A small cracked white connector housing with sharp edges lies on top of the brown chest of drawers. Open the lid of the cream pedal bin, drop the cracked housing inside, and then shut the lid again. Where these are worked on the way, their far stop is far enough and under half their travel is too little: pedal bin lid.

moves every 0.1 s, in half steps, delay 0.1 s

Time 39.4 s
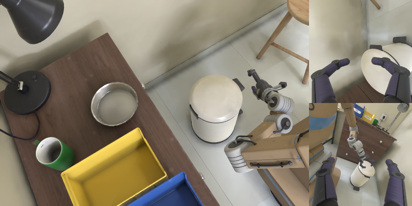C564 R643722391413523457452461578126t500426646i500574647e759714411 L566782402476560576525580446049t500533631i500467632e538735310

hold
hold
hold
hold
hold
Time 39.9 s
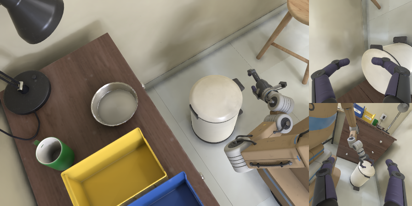C564 R643722391413523457452461578126t500426646i500574647e759714411 L565782402476560577525580446049t500533631i500467632e538735310

hold
hold
hold
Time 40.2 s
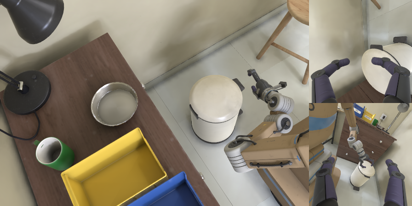C564 R643722391413523457452461578126t500426646i500574647e759714411 L565782402476560577525580446049t500533631i500467632e538735310

hold
hold
hold
hold
hold
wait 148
done
